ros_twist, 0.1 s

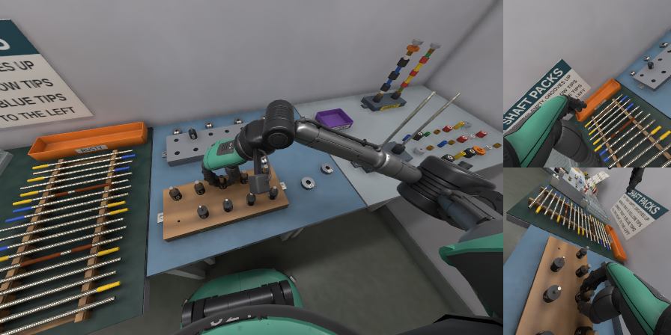R 394 4 51, 4 3 -100, 31 95 4, 15, tips 15 31 124, 24 61 126, 7 60 126, -10 43 56, -22 42 51. L 408 386 247, 0 0 -100, -100 0 0, 96, tips 15 12 123, 21 -106 124, 4 -106 125, -13 -107 122, -28 -104 102. Camera 165 -15 421, 57 -14 -81, -18 -98 4

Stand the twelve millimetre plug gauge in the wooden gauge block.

right_twist: {linear: {x: 0.000, y: -0.003, z: 0.007}, angular: {x: 0.00, y: 0.00, z: 0.00}}
right_gripper: {position: 0.015}
right_thumb: {thumb_x: 0.000, thumb_y: -0.036, thumb_z: 0.005}
right_index: {index_x: 0.005, index_y: 0.026, index_z: 0.005}
right_middle: {middle_x: 0.000, middle_y: 0.021, middle_z: 0.005}
right_ring: {ring_x: 0.000, ring_y: 0.000, ring_z: 0.000}
right_little: {little_x: 0.000, little_y: 0.000, little_z: 0.000}
left_twist: {linear: {x: 0.000, y: 0.000, z: 0.000}, angular: {x: 0.00, y: 0.00, z: 0.00}}
left_gripper: {position: 0.096}
left_thumb: {thumb_x: 0.000, thumb_y: 0.000, thumb_z: 0.000}
left_index: {index_x: 0.000, index_y: 0.000, index_z: 0.000}
left_middle: {middle_x: 0.000, middle_y: 0.000, middle_z: 0.000}
left_ring: {ring_x: 0.000, ring_y: 0.000, ring_z: 0.000}
left_little: {little_x: 0.000, little_y: 0.000, little_z: 0.000}
